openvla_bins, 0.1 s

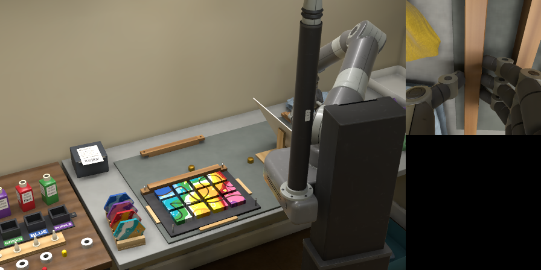R 418 -33 2555, 1 85 52, -90 24 -38, 21, tips 0 -24 176, 30 20 178, 0 20 178, -30 20 178. Base. Camera 1363, -1 -85 -52

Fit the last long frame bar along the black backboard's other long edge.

126 120 118 128 128 128 9 128 128 128 128 128 128 128 128 128 128 128 128 128 128 128
